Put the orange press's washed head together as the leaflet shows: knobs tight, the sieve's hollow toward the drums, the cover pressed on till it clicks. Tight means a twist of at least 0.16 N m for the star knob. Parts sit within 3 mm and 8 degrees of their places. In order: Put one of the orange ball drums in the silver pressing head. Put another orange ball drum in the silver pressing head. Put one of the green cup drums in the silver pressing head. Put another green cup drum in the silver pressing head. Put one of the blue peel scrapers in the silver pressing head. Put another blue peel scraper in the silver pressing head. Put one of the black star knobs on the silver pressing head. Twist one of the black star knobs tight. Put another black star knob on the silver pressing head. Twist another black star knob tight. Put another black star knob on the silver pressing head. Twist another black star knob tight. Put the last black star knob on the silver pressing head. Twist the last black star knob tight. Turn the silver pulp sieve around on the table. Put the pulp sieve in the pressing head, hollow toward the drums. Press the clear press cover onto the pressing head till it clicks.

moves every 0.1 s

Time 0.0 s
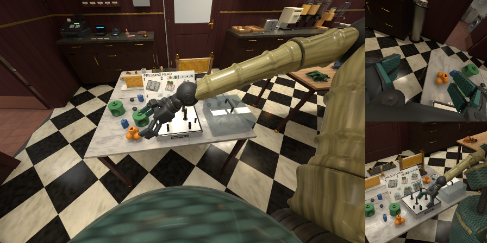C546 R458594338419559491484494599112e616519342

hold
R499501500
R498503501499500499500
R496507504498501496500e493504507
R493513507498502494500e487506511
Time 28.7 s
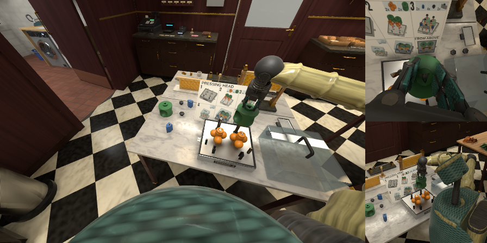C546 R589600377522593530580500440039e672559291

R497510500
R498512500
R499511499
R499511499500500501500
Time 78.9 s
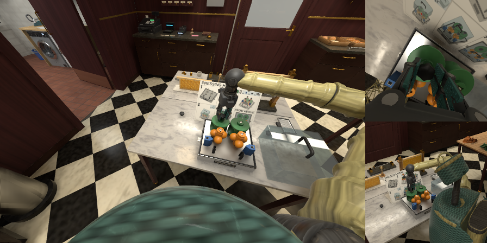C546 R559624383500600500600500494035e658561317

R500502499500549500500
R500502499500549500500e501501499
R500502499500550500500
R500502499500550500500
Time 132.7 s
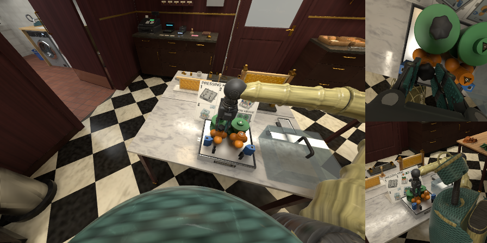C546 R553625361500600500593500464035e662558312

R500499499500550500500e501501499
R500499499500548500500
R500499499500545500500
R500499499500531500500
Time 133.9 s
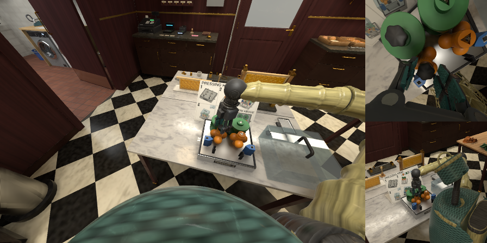C546 R553625361500600500535500406050e662557311

R500500500500477500500
R499501500500461500500e500505501
R499501500500454500500
R500500500500451500500
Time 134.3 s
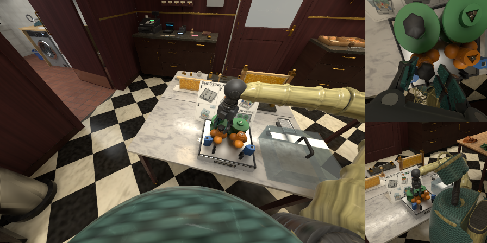C546 R553625361500600500577500436050e662559312

R500499500500451500500
R499499499500451500500e499503501
R499500500500451500500
R500501500500451500500
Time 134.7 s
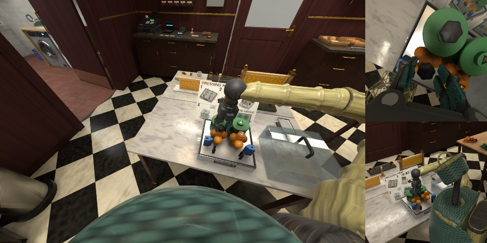C546 R553625361500600500600500506050e662559312

R500499500500451500500
R499499499500451500500e499503501
R499500500500451500500
R500500500500450500500
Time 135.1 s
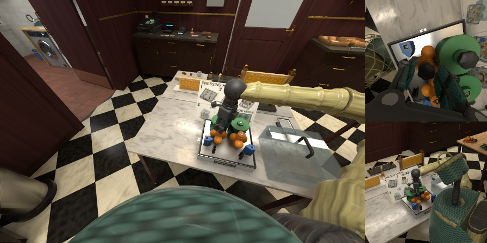C546 R553625361500600500568500573050e662560312

R500500500500450500500
R499499500500451500500e501504500
R499499500500451500500
R500500500500451500500
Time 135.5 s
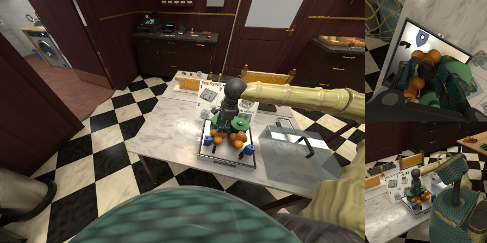C546 R553625361500600500499500600050e662560312

R499500500500451500500
R499500499500451500500
R499500499500451500500e499504501
R500500500500450500500
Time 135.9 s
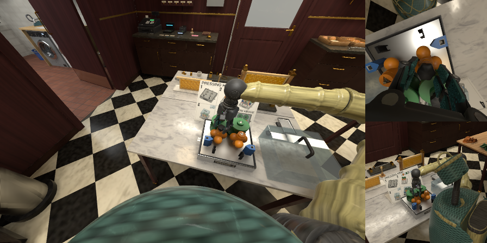C546 R553625361500600500430500572050e662561312

R500500500500451500500
R499499500500451500500
R499499500500451500500e499503501
R499500500500451500500
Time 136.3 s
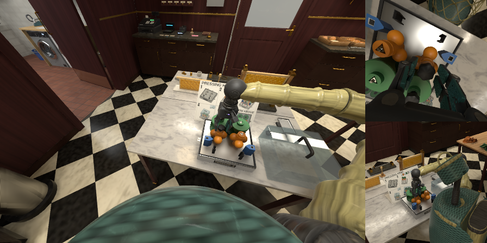C546 R553625361500600500400500504050e662561312

R500500500500450500500
R500500499500451500500
R499499499500453500500e499503501
R499499500500466500500
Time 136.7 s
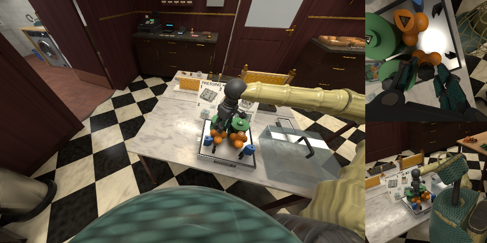C546 R553625361500600500424500435050e662562312

R500500500500483500460
R500500500500493500460
R499500500500499500460
R499500500500501500490
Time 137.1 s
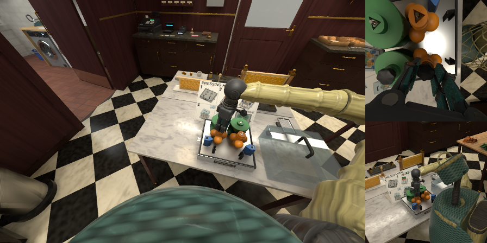C546 R553625361500600500436500424036e662562312

R499500500500502500490
R499500500501513500490
R499500500501526500500
R500500500500538500500
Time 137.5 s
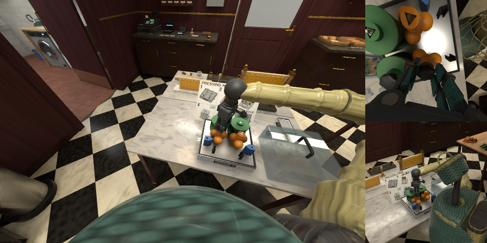C546 R553625361500600500421500438036e662561312

R500500501500546500500e501500499
R500500501500549499500
R500500501500550499500
R500500501500551500500e501500499
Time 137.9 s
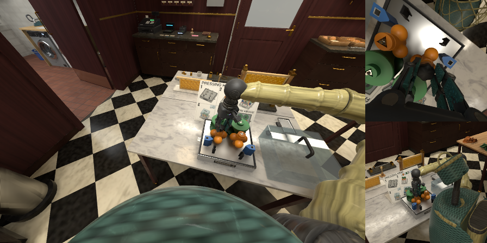C546 R553625361500600500400500507036e662560312

R500500501500550499500
R500500501500550499500
R501500501500551500500e499500500
R501500500500550499500
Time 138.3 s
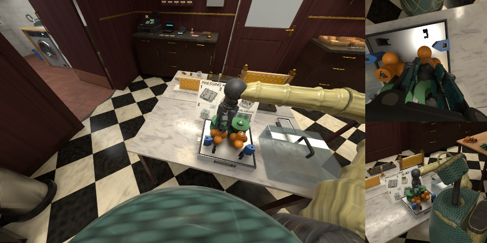C546 R553625361499600500433500574036e662560312

R501500500500550499500
R501500500500550499500e499500501
R501500500500551499500
R501500500500551500500
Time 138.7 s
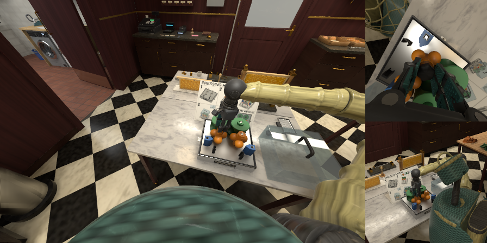C546 R553625361500600500503500600036e662560312

R501499500500550500500e499499500
R501499499499550500500
R501499499500550500500
R501499499499550500500e501500499
